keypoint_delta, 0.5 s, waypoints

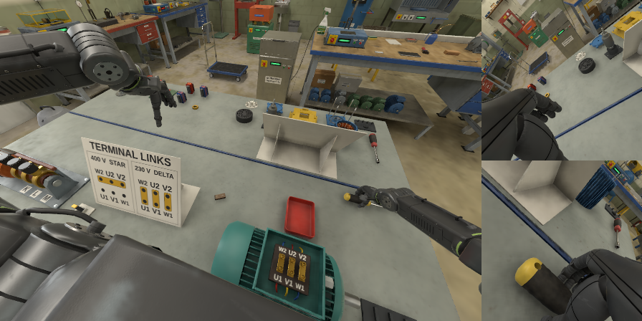R 527 662 325, -2 100 -5, 32 6 94, 44, tips 13 12 104, 18 68 105, 3 68 105, -10 68 102, -24 69 92. L -220 273 412, 0 100 0, -12 0 -99, 81, tips 13 10 103, 18 -89 104, 3 -90 105, -11 -90 102, -24 -88 86. Base. Camera 677, 0 77 64, 100 0 0

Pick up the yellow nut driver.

R500500500505500515495498485t500508500i500491500m500491500r500491500l501491500 L500500500 B500500500
